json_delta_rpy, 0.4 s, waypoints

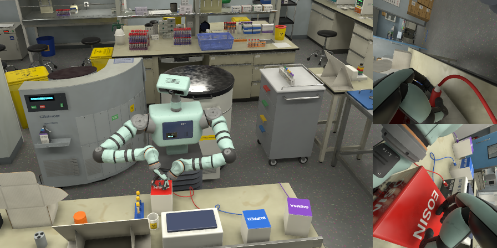R 420 -151 153, 31 -33 -89, 46 87 -17, 19, tips 14 18 90, 14 62 91, 5 36 62. L 335 -129 36, 42 -11 -90, 24 97 0, 3, tips 18 -28 89, 15 -49 91, 6 -38 52. Base. Camera 1919 -198 1427, -86 12 -50, 14 99 -1

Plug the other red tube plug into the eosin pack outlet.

{"right": {"position": {"x": -0.4, "y": -0.4, "z": -8.9}, "rotation": {"roll": -0.9, "pitch": 1.0, "yaw": 0.3}, "grip": 0.28, "thumb": {"thumb_x": 0.0, "thumb_y": -0.1, "thumb_z": 0.0}, "index": {"index_x": -0.8, "index_y": 6.8, "index_z": 4.0}, "middle": {"middle_x": 0.0, "middle_y": 0.0, "middle_z": 0.1}}, "left": {"position": {"x": 8.8, "y": 1.1, "z": -0.4}, "rotation": {"roll": 0.0, "pitch": 0.1, "yaw": -1.2}, "grip": 0.00, "thumb": {"thumb_x": 0.1, "thumb_y": -21.3, "thumb_z": -12.0}, "index": {"index_x": 5.0, "index_y": 20.8, "index_z": -15.0}, "middle": {"middle_x": 0.0, "middle_y": 0.0, "middle_z": -0.1}}, "base": {"forward": 0.2, "left": -0.2, "turn_left": 0.0}}
